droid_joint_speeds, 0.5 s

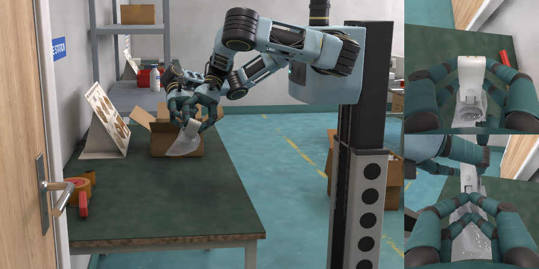R joints 45 29 -45 89 99 -77 28, 474 -3 989, -16 81 -56, 98 19 -1, 0, tips 19 -10 129, 19 4 131, -19 5 132, -19 -5 132. L joints 108 8 -114 106 77 -102 -86, 451 86 1004, 43 54 -72, 89 -15 42, 30, tips 18 23 131, 19 -23 130, -19 -24 131, -19 23 131. Torso joints 726. Base. Camera 544 1490 1328, -8 -97 -25, -100 8 -1

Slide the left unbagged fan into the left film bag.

[0.00, 0.00, 0.00, 0.00, 0.00, 0.00, 0.00, 1.00, 0.000, 0.000, 0.000, 0.000, 0.000, 0.000, 0.000, 0.000, 0.000, 0.000, 0.000, 0.000, 0.05, -0.14, -0.25, 0.30, -0.44, -0.06, 0.27, 0.86, 0.000, 0.000, 0.000, 0.000, 0.000, 0.000, 0.000, 0.000, 0.000, 0.000, 0.000, 0.000, 0.000, 0.000, 0.000, 0.000]
